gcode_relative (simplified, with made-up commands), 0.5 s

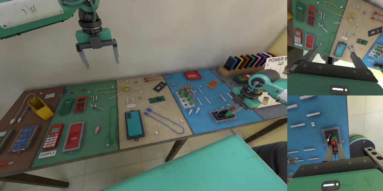R 301 -596 75, 1 0 -100, -99 14 -1, 17. L 578 -4 320, 0 0 -100, 0 -100 0, 110. Base. Camera 129 -29 559, 65 -23 -73, -33 -94 0

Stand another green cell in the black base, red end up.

T1 G91 G1 X-0.2 Y0.0 Z9.7 A0.0 B0.0 C0.0 S32.0
